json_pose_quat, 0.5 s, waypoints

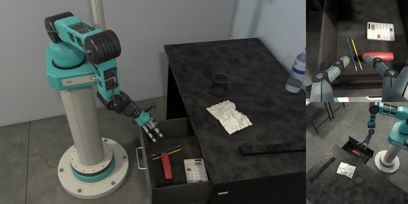R 372 332 706, 10 67 -74, 99 -11 4, 25, tips 0 -21 122, 19 86 109, 0 19 123, -19 86 109. Camera 1241 68 1668, -72 21 -67, 27 96 0
{"arm": {"position": [0.372, 0.332, 0.706], "rotation": [0.227, -0.689, -0.628, -0.281], "gripper": 0.025, "thumb": [0.000, -0.021, 0.122], "index": [0.019, 0.086, 0.109], "middle": [0.000, 0.019, 0.123], "ring": [-0.019, 0.086, 0.109]}}

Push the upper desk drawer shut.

{"arm": {"position": [0.400, 0.225, 0.689], "rotation": [0.261, -0.710, -0.546, -0.359], "gripper": 0.026, "index": [0.019, 0.086, 0.108], "middle": [0.000, 0.020, 0.123], "ring": [-0.019, 0.086, 0.108]}}
